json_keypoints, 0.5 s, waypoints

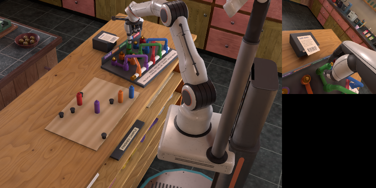R 523 -613 118, 0 -1 -100, 26 -97 1, 11, tips 19 44 177, 23 88 178, 9 63 98, -14 59 88, -31 58 79. Base. Camera 83 1125 1234, 15 -74 -65, -97 -23 5
{"arm": {"points": [522.0, -612.6, 238.5, 518.6, -598.6, 118.3, 526.6, -628.1, 118.6], "thumb": [18.8, 43.7, 176.8], "index": [22.9, 88.3, 178.0], "middle": [9.3, 62.9, 98.1], "ring": [-13.7, 59.3, 88.0], "little": [-30.8, 57.9, 79.1]}, "base": [0.0, 0.0, 0.000]}

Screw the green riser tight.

{"arm": {"points": [522.7, -612.2, 239.2, 519.4, -598.6, 119.1, 527.1, -627.2, 119.3], "thumb": [3.9, 46.9, 176.5], "index": [37.6, 87.3, 177.7], "middle": [9.3, 62.8, 97.6], "ring": [-13.8, 59.3, 88.2], "little": [-30.0, 58.0, 78.2]}, "base": [0.0, 0.1, 0.000]}
